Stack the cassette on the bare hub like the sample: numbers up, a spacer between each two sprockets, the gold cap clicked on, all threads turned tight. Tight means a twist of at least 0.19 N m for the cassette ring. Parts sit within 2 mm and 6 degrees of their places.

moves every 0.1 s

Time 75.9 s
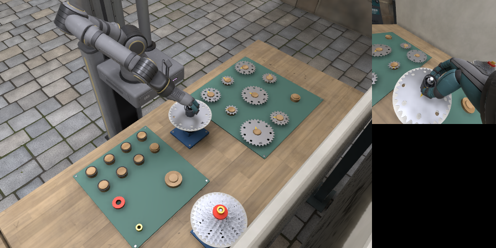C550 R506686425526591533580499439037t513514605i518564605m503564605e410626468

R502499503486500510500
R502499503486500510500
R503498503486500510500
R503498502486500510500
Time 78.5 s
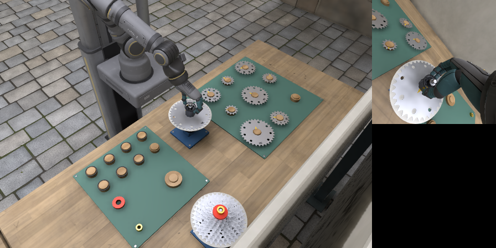C550 R507687426494599510579511440037t513514605i518563605m503564605e428611478

R499503500495500493500
R499505501494500491500
R499510501494500492500
R499515500
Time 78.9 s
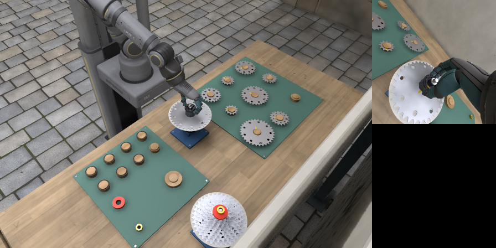C550 R507688426501600505580502440037t513514605i518563605m503564605e425611480

R500517499
R500515499500500500500
R500510500
R500505500
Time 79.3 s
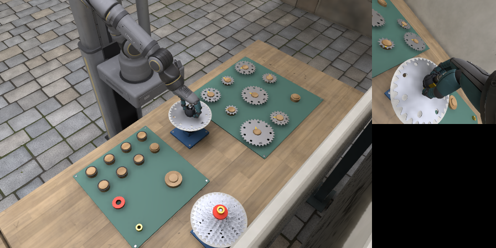C550 R507693426503600503580499440037t513514605i518563605m503564605e427610479

hold
hold
hold
Rt500501500i500499500
Rt500499500i500499500m500499500
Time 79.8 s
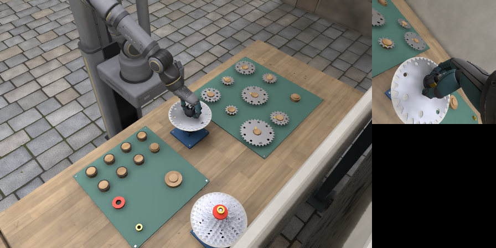C550 R507694426503600503580499440037t513514605i518564605m503564605e427610479

Ri500501500m500501500
Rt500498500i500502500m500502500
Rt500497500i500503500m500503500
Rt500496500i500504500m500504500
Rt500495500i500504500m500505500
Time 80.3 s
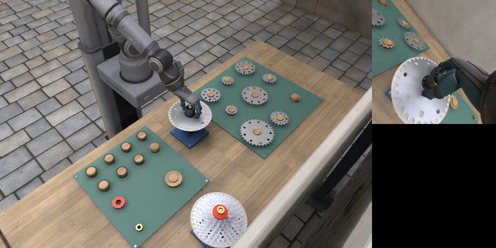C550 R507694426503600503580499440042t512511605i518566605m503566605e427610479

Ri500504500
Rt500498500i500502500m500503500
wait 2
Rm500499500
Rm500499500
hold
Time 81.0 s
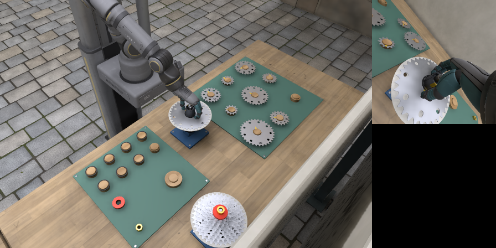C550 R507694426503600503580499440049t512508605i518570605m503570605e427610479

Ri500499500
Rt501505500i500496500m500498500
Rt501509499i500494499m500497499
R501497499500501500500t501517498i499489499m500494499
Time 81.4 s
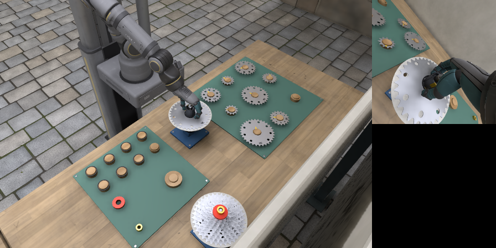C550 R507694426503600503580499440040t513513605i518565605m503568605e427610479

R501491499501503501500t500498500i500503500m500501500
R502483499502506502500
R504476498503510504500t499490500
R506473497504514505500t500495500
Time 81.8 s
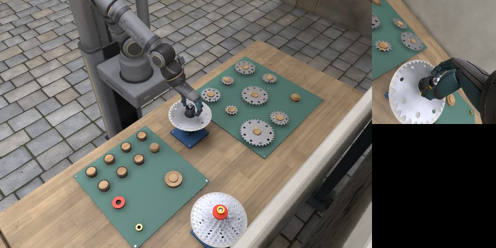C550 R508688426501600505575503434046t513510605i518569605m503569605e428609482

R510471496506518506500
R513472495507520507500
R516473494508522507500t500501500
R519476493508522507500t500501500
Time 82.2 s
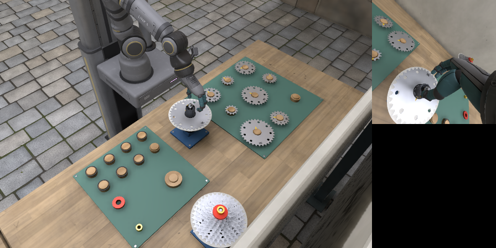C550 R511679425496599513558514419047t513509605i518569605m503569605e438606486

R521479492509523506500
R524480491509523505500
R528482490508523504500
R531486490508522504500
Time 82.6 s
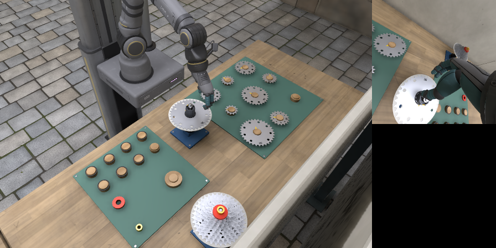C550 R519672422495597525534525409047t513510605i518569605m503569605e461605494

R531493490509522503500
R531498489511522503500
R530501489511522502500
R530503488511522501500
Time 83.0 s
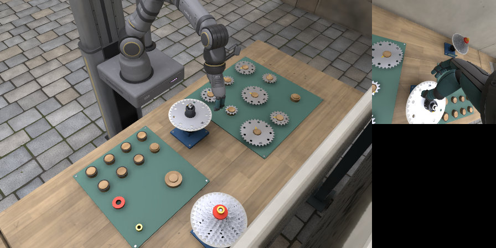C550 R529671419499593536509536407047t513510605i518569605m503569605e482613494

R529506489511523500500
R528508489511523500500
R527510489510523499500
R526512490510522499500
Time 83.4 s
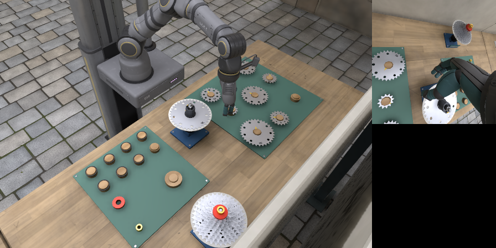C550 R539673416510588546486547413047t513510605i518569605m503569605e493622485

R525514490510522498500
R524515490511523497500
R523517490510523496500
R522519491510523496500
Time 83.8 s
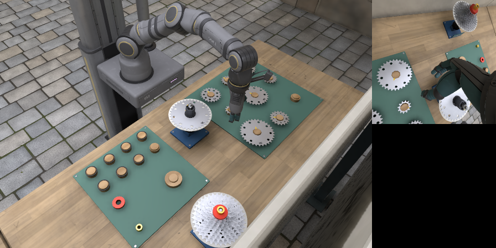C550 R547678414523583551468556424047t513510605i518569605m503569605e498632475

R521521493509522495500
R520522493509523494500
R518524494509523494500
R516525494509523493500
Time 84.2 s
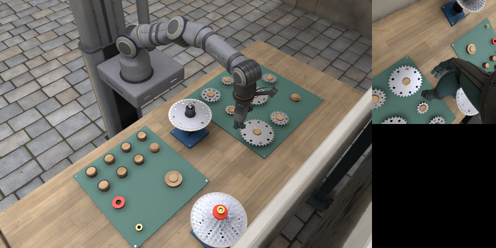C550 R555686411543575551453567442047t513510605i518569605m503569605e499639468

R514527495508523493500
R512528495508523492500
R510529497507522492500e505505504
R508530497506521492500e506503507
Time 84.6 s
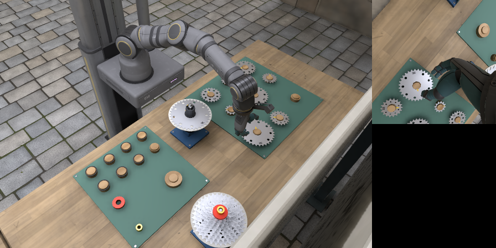C550 R560695410561566544447575462047t513510605i518569605m503569605e499642466

R506531498505520493500
R504530499504517494500
R502527500503512495500
R501521500
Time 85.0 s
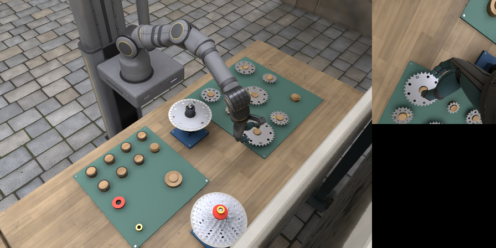C550 R562703409572560535446580474047t513510605i518569605m503569605e501643469

R500513499
R500506499500501500500
hold
hold
hold
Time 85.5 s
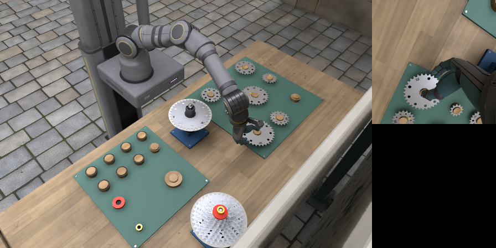C550 R562707409573559533446581476047t513510605i518569605m503569605e502643469

hold
hold
R499499500
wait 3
Rt501510500i500502500m500502500
Rt501517501
Rt503526496
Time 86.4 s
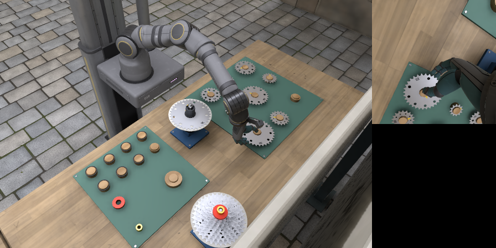C550 R562707409573559533446581476038t514520605i518571605m503571605e502643469

Rt504528492
Rt505528489
Rt504522490
hold
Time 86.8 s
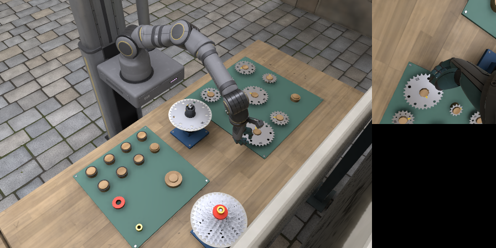C550 R562707409573559533446581476010t518548596i518571605m503571605e502643469

hold
hold
hold
R500507500
R500515501
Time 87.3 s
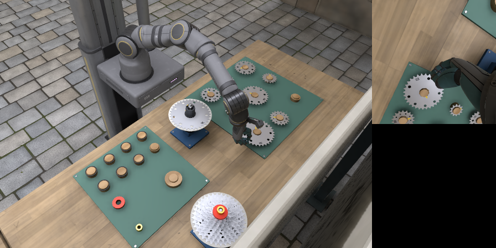C550 R562707409574559533446581476003t519555592i518571605m503571605e502643469

R501520501
R501519502
R502514502
R503510504
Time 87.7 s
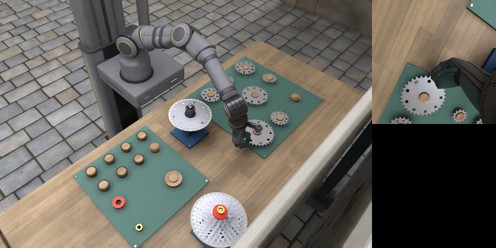C550 R562713409573559533446581476003t519555592i518571605m503571605e503646469

R506505506
R507502509500500499500
R508499510502500495500
R507498509504500490500m501500501
